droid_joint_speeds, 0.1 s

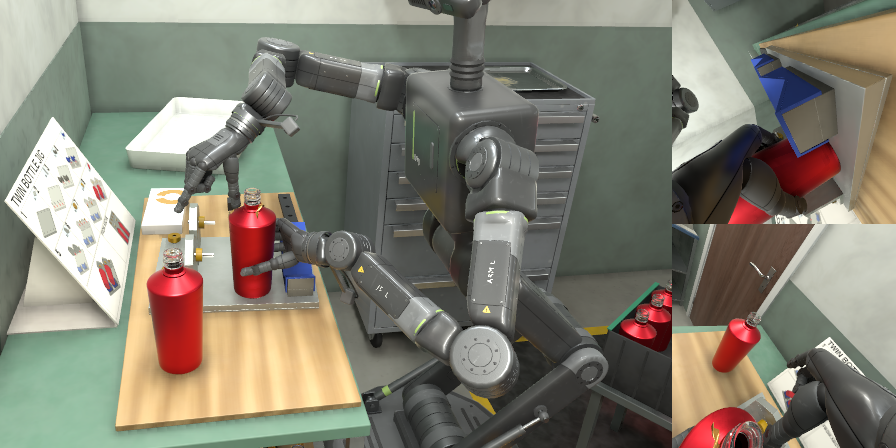R joints 105 16 -89 98 58 -65 62, 523 88 224, 18 10 -98, 85 48 20, 72, tips 17 -12 123, 15 106 124, 6 44 74, -10 40 66, -22 39 59. L joints 26 47 -46 132 21 -33 -52, 450 74 98, 95 -13 -29, 14 99 3, 71, tips 17 -2 125, 21 -92 128, 4 -85 126, -13 -86 121, -29 -99 105. Torso joints 248. Base. Camera 554 1194 762, -21 -86 -46, -98 21 5

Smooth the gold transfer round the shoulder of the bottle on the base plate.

[0.00, 0.00, 0.00, 0.00, 0.00, 0.00, 0.00, 0.24, -0.013, -0.001, 0.000, 0.000, 0.000, 0.000, 0.000, 0.000, 0.000, 0.000, 0.000, 0.000, 0.000, 0.000, 0.000, 0.00, 0.00, 0.00, 0.00, 0.00, 0.00, 0.00, 0.42, 0.000, 0.000, 0.000, -0.007, 0.018, 0.000, 0.000, 0.000, 0.000, 0.000, 0.000, 0.000, 0.000, 0.000, 0.000, 0.000, 0.000, 0.000, 0.00]
